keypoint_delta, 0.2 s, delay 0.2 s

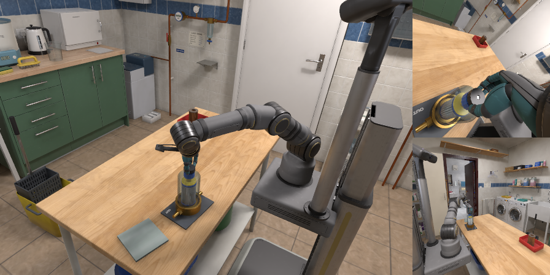R -24 548 729, 0 100 0, 24 0 97, 31, tips 12 17 104, 18 61 105, 3 60 105. Base. Camera 1558, 3 50 86, 100 -6 0

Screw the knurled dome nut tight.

R500500500512501492486501507t500498500i500503500m500503500 B500500500
